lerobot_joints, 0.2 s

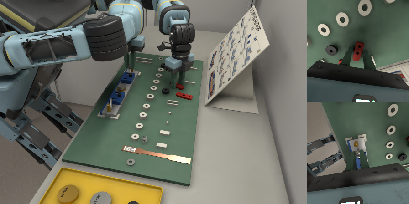R joints 134 -4 -94 99 101 -83 12, 364 105 892, 0 0 -100, 100 0 0, 13. L joints 131 20 -106 84 -80 78 25, 565 88 844, 0 0 -100, 59 80 0, 32. Torso joints 335. Base. Camera 633 -755 1385, -15 78 -61, 98 21 3
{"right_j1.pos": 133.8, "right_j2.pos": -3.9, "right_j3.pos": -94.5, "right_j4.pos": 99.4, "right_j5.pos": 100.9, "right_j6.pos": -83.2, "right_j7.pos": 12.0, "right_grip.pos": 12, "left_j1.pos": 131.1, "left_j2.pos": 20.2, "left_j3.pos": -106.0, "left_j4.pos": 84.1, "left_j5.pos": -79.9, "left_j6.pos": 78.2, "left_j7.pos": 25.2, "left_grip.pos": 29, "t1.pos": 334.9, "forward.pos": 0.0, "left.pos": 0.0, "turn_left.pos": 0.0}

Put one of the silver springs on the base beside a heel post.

{"right_j1.pos": 132.3, "right_j2.pos": -4.0, "right_j3.pos": -95.9, "right_j4.pos": 99.9, "right_j5.pos": 99.1, "right_j6.pos": -82.0, "right_j7.pos": 12.5, "right_grip.pos": 0, "left_j1.pos": 131.1, "left_j2.pos": 20.2, "left_j3.pos": -106.0, "left_j4.pos": 84.1, "left_j5.pos": -79.9, "left_j6.pos": 78.2, "left_j7.pos": 25.2, "left_grip.pos": 29, "t1.pos": 335.1, "forward.pos": -0.1, "left.pos": 0.2, "turn_left.pos": 0.0}
